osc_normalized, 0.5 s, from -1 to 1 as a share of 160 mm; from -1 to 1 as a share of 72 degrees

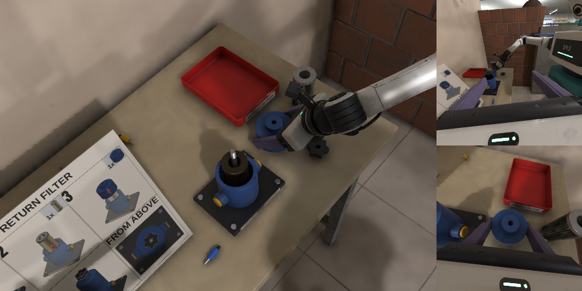R 591 -296 883, 63 -6 -77, -10 -99 0, 88. L 445 181 1128, -7 -98 -20, -99 5 11, 128. Camera 305 171 1695, 38 -38 -84, -81 -57 -12

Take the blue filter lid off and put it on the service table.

[-0.003, 0.002, -0.052, 0.000, 0.000, 0.000, -0.74, 0.000, 0.000, 0.000, 0.000, 0.000, 0.000, -1.00]
